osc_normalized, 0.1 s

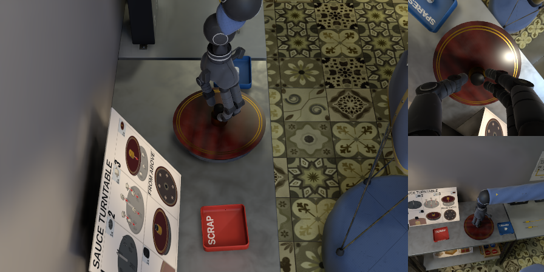R 652 122 105, 0 1 -100, -72 69 0, 35, tips 0 -29 176, 15 28 178, -15 28 178. Base. Camera 555 1321 1422, 7 -64 -77, -99 -10 -1

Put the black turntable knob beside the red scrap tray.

[0.001, -0.002, 0.003, 0.002, 0.011, -0.292, 0.54, 0.000, 0.000, 0.000, 0.000, 0.000, 0.000, 0.000, 0.000, 0.000, 0.000, 0.000, 0.000]
